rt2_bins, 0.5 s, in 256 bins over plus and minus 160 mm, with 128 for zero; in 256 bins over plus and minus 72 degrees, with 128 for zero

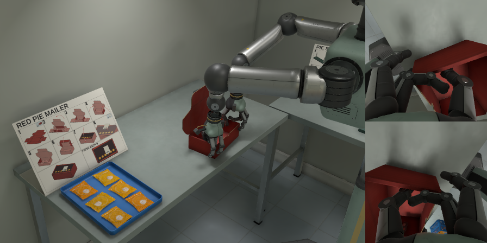R 528 -102 63, -1 -1 -100, -95 -31 2, 0, tips 0 -33 145, 23 38 146, 0 -21 104, -23 31 147. L 534 114 47, 6 -1 -100, 88 -47 6, 0, tips 0 32 146, 23 -38 146, 0 23 90, -23 -32 147. Base. Camera -124 1383 1051, 46 -72 -52, -84 -55 2

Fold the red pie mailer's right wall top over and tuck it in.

0 129 121 124 133 127 135 255 128 128 128 128 128 128 128 127 126 128 128 128 127 128 127 128 128 128 254 128 128 128 128 128 128 128 130 125 128 128 128 128 128 128
